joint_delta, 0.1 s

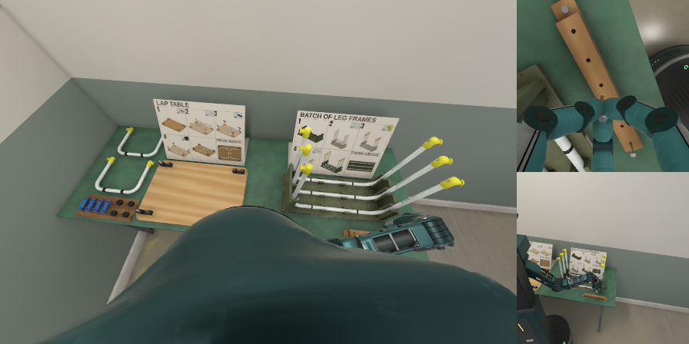R joints 88 31 79 10 -71 164, 111 -534 90, -1 -1 -100, -30 95 -1, 0, tips 0 -7 152, 6 3 152, -7 4 152. Torso joints 601. Base. Camera 95 -14 779, 48 -10 -87, -20 -98 0

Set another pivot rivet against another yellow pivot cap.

R466456605421464474500t500511494i486492491m515492490 B500500500
